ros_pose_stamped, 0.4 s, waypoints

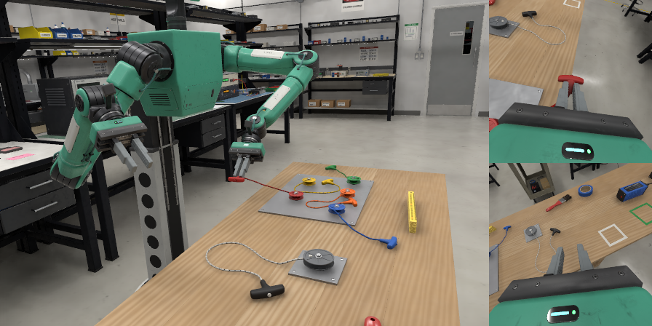R 370 -630 268, 75 -24 -61, -31 -95 -1, 27. L 385 -203 110, 4 -80 -60, -100 -5 0, 10. Camera 917 -1211 477, -43 86 -28, 90 44 -5
right_pose: {position: {x: 0.3698, y: -0.6296, z: 0.2677}, orientation: {x: 0.886, y: -0.145, z: 0.436, w: 0.067}}
right_gripper: {position: 0.0273}
left_pose: {position: {x: 0.3847, y: -0.2026, z: 0.1102}, orientation: {x: 0.647, y: -0.617, z: 0.326, w: 0.308}}
left_gripper: {position: 0.0099}

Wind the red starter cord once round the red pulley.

right_pose: {position: {x: 0.3701, y: -0.6296, z: 0.2676}, orientation: {x: 0.886, y: -0.144, z: 0.436, w: 0.067}}
left_pose: {position: {x: 0.4533, y: -0.2730, z: 0.0854}, orientation: {x: 0.683, y: -0.564, z: 0.360, w: 0.293}}
left_gripper: {position: 0.0000}
